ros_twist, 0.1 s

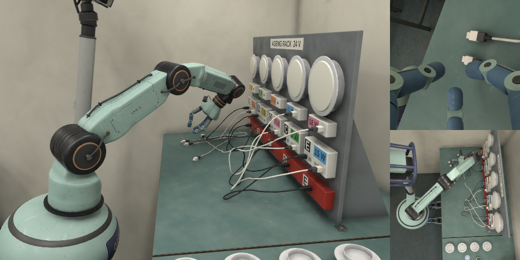R 320 456 883, -69 13 -71, 70 -10 -70, 26, tips 0 -21 147, 18 11 147, -18 10 146. Base. Camera 250 -815 1252, 6 96 -29, 100 -7 -4

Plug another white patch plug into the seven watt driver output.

twist: {linear: {x: 0.051, y: 0.019, z: -0.088}, angular: {x: -0.08, y: -0.13, z: 0.25}}
gripper: {position: 0.026}
thumb: {thumb_x: 0.000, thumb_y: 0.000, thumb_z: 0.000}
index: {index_x: 0.000, index_y: 0.000, index_z: 0.000}
middle: {middle_x: 0.000, middle_y: 0.000, middle_z: 0.000}
cmd_vel: {linear: {x: 0.000, y: 0.000}, angular: {z: 0.00}}
